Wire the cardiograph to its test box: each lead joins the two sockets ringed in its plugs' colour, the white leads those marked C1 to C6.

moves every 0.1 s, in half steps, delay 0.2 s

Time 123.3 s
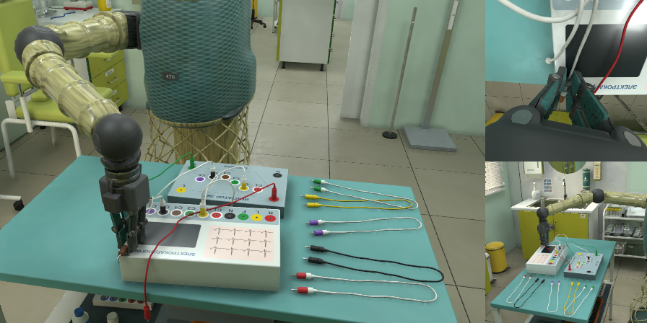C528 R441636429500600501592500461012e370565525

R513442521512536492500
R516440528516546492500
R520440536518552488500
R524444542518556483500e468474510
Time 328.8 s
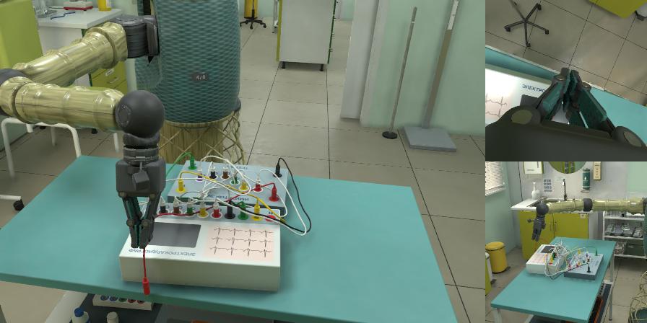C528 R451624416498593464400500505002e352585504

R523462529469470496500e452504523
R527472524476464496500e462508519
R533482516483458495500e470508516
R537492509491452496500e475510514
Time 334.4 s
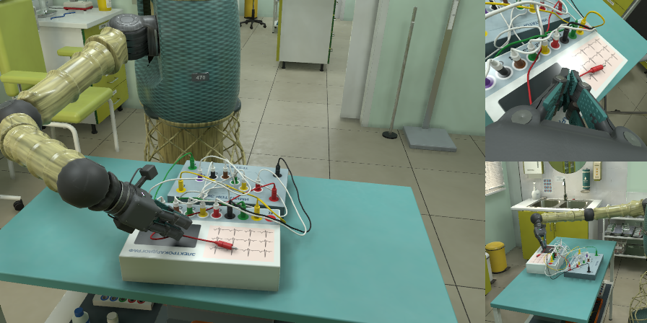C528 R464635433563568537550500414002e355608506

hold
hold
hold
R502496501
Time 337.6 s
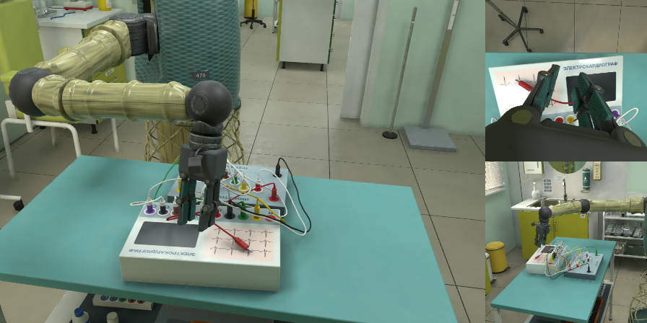C528 R476626429487597479417501556034e379585496

R513498501509574489500e521472496
R515498500508572486500
R515502500504570484500
R513502499502568486500
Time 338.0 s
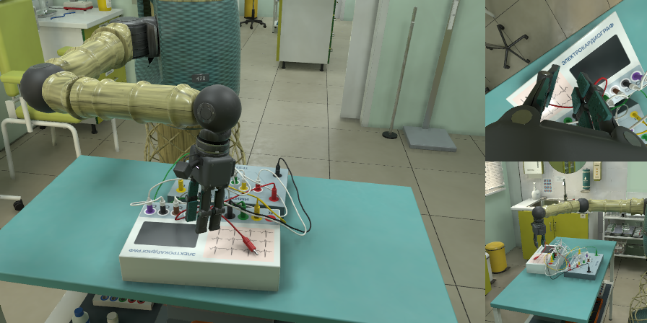C528 R479626429488599495460500591034e385580495

R512500498501560487500
R511498500500548489500
R508500501501534492500
R504500500500522496500
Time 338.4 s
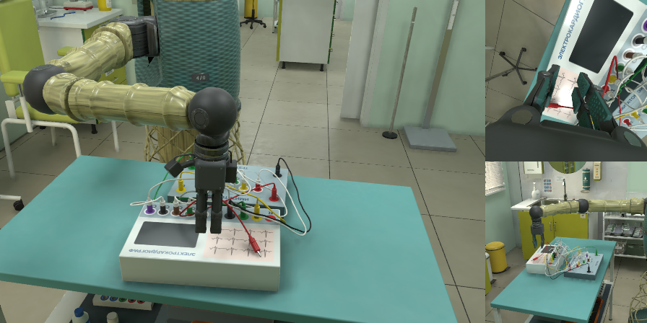C528 R482626428497600500506500600034e385582495

R503500499499512497500
hold
hold
R502498501500488500500
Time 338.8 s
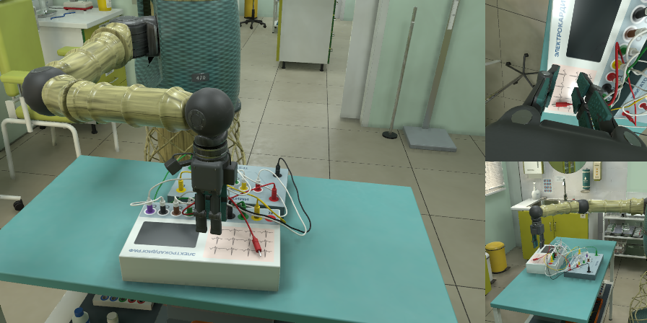C528 R483626428500600500521500598034e384583495

R504496500500474500500
R507494499500460500500e506502500
R509492499500446500500
R513492501500430500500
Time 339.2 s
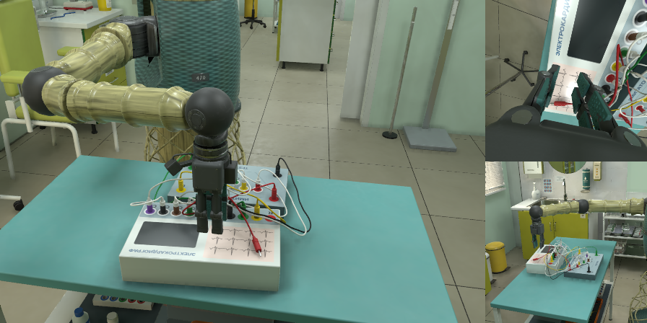C528 R483626428500600500508500600034e385583495

R514492502500416500500
R517488501498410499500e517492496
R518486499498408499500e516496498
R516486498500408500500
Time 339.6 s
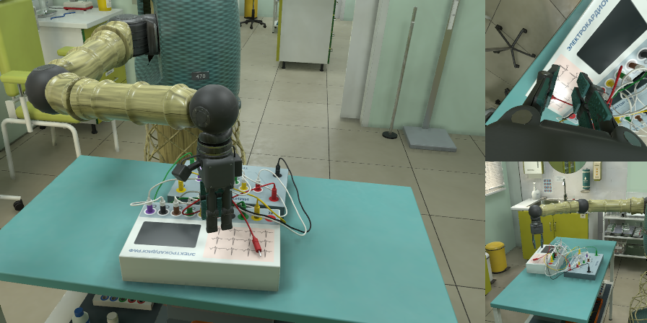C528 R486624428500600500447500585034e387581494

R513486499499406502500
R514490502500406500500
R517490501500408500500
R517494501498408499500e514500497
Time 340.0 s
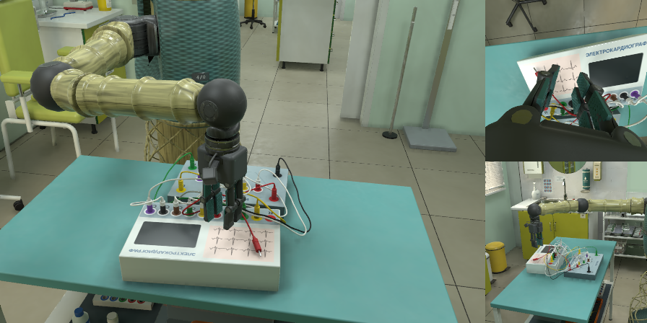C528 R489621428500600500407500538034e391578494

R516498502498406499500
R514500503500408500500
R514498503500408500500
R516500504500406500500
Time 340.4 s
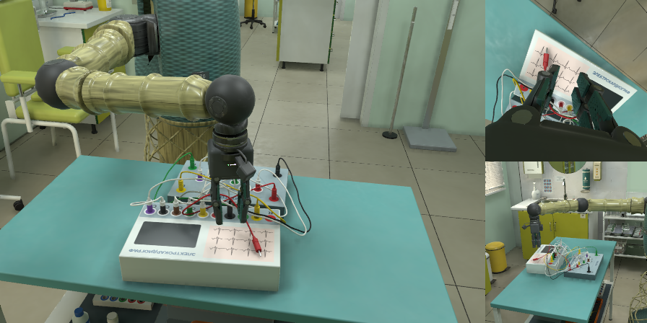C528 R492620428500600500405500469034e394578494

R516500502500406500500e515502500
R516500502500408500500e516504498
R516500504500408500500e516502498
R516498504498406499500
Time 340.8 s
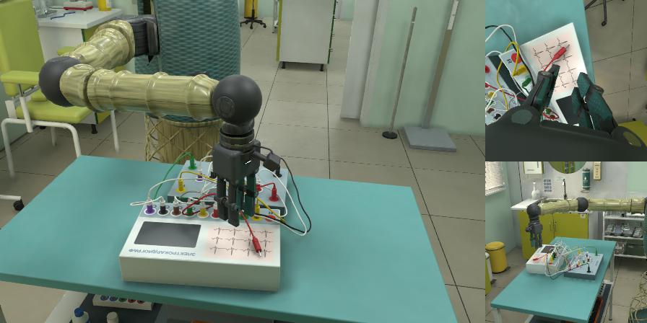C528 R496621428500600501454501411034e397578494

R516506504498406499500
R514500502500406500500
R514498503499406502500
R517498505500408500500e515502500
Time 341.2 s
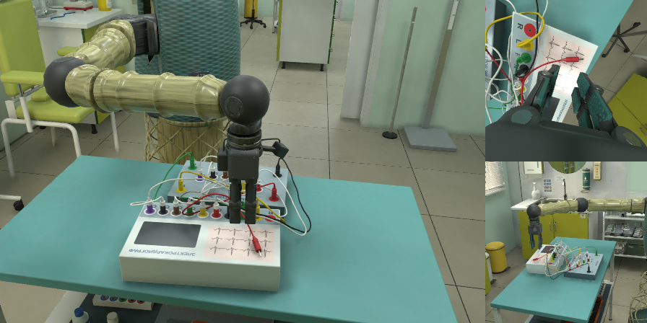C528 R499621429501600500514500401034e399576494

R517500505500408500500e515506500
R512504503500408500500e508504501
R508506506500408500500
R507510509500410500500
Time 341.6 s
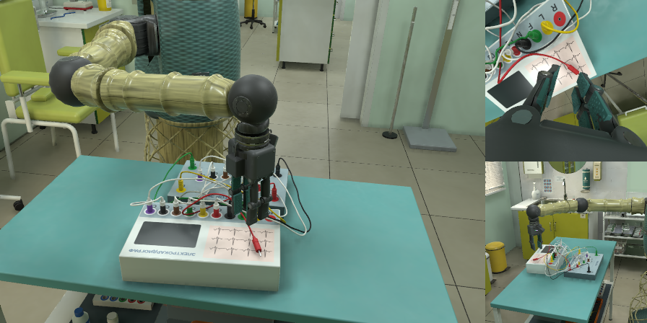C528 R502621430500600500575500434034e402576494

R504510510498414499500
R501514509500426500500
R500512506500440500500
R500508504500460500500
